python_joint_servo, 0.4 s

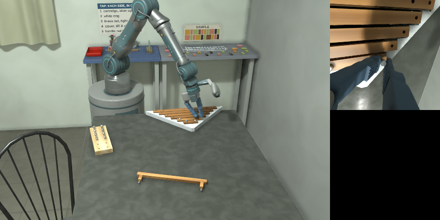R joints -24 29 113 20 23 47, 531 261 801, 19 23 -95, 62 73 30, 11. Torso joints 51. Base. Camera 1700 -596 1584, -77 43 -46, 48 88 0
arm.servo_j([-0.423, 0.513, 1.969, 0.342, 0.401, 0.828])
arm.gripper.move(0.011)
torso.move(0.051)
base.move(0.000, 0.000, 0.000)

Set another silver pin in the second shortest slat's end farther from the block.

arm.servo_j([-0.423, 0.525, 1.968, 0.351, 0.392, 0.818])
arm.gripper.move(0.000)
